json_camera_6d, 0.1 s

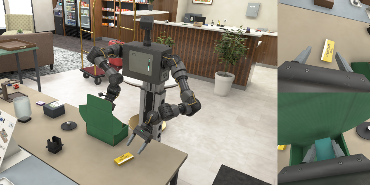R -255 166 1506, -41 89 -22, -83 -26 49, 49. L -29 317 1304, -56 81 -14, -70 -39 59, 80. Base. Camera 904, 5 -91 -40
{"right": {"position": [-0.255, 0.166, 1.506], "rotation": [-0.375, -0.383, -0.844, -0.832, -0.262, 0.488], "gripper": 0.049}, "left": {"position": [-0.029, 0.317, 1.304], "rotation": [-0.430, -0.432, -0.793, -0.705, -0.388, 0.594], "gripper": 0.080}, "base": [0.000, 0.000, 0.000]}

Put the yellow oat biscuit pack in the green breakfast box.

{"right": {"position": [-0.255, 0.166, 1.506], "rotation": [-0.374, -0.384, -0.844, -0.833, -0.262, 0.488], "gripper": 0.038}, "left": {"position": [-0.065, 0.325, 1.311], "rotation": [-0.516, -0.425, -0.743, -0.668, -0.343, 0.660], "gripper": 0.080}, "base": [0.000, 0.000, 0.000]}
